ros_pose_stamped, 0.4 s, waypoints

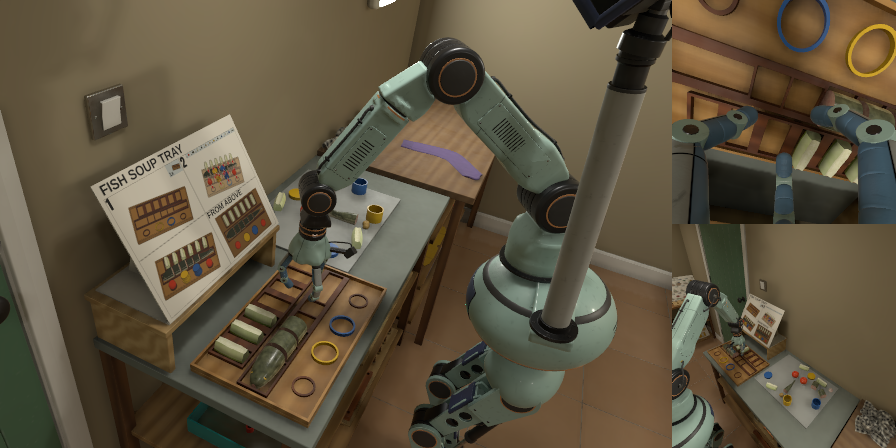R 430 238 104, 1 1 -100, 21 98 1, 58, tips 0 -37 147, 32 19 147, -32 18 147. Base. Camera 90 1057 885, 27 -78 -56, -91 -40 11
pose: {position: {x: 0.4301, y: 0.2378, z: 0.1037}, orientation: {x: 0.104, y: 0.995, z: 0.004, w: 0.006}}
gripper: {position: 0.0580}
thumb: {thumb_x: 0.0000, thumb_y: -0.0368, thumb_z: 0.1467}
index: {index_x: 0.0324, index_y: 0.0187, index_z: 0.1466}
middle: {middle_x: -0.0319, middle_y: 0.0185, middle_z: 0.1468}
base: {forward: 0.0000, left: 0.0000, turn_left: 0.000}

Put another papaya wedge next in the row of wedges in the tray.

pose: {position: {x: 0.3553, y: 0.1126, z: 0.1061}, orientation: {x: 0.291, y: 0.957, z: 0.003, w: 0.002}}
gripper: {position: 0.0582}
thumb: {thumb_x: 0.0000, thumb_y: -0.0367, thumb_z: 0.1467}
index: {index_x: 0.0325, index_y: 0.0188, index_z: 0.1466}
middle: {middle_x: -0.0321, middle_y: 0.0185, middle_z: 0.1471}
